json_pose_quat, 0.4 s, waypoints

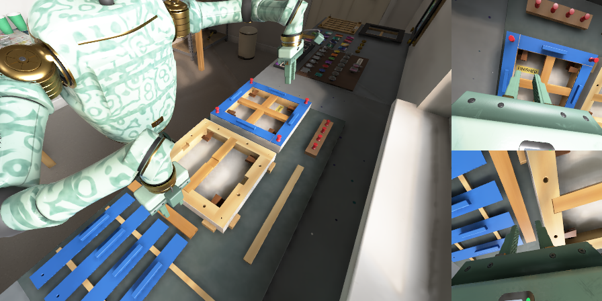R 481 -237 76, 0 0 -100, 10 100 0, 35. L 523 367 164, 22 0 -98, -1 -100 0, 26. Base. Camera 720 -350 562, -36 54 -76, 82 57 1
{"right": {"position": [0.481, -0.237, 0.076], "rotation": [0.001, -0.048, -0.999, -0.001], "gripper": 0.035}, "left": {"position": [0.523, 0.367, 0.164], "rotation": [0.000, -0.994, 0.003, -0.109], "gripper": 0.026}, "base": [0.000, 0.000, 0.000]}

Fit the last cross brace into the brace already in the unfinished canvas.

{"right": {"position": [0.482, -0.245, 0.053], "rotation": [0.001, -0.012, -1.000, 0.001]}, "left": {"position": [0.523, 0.368, 0.163]}}
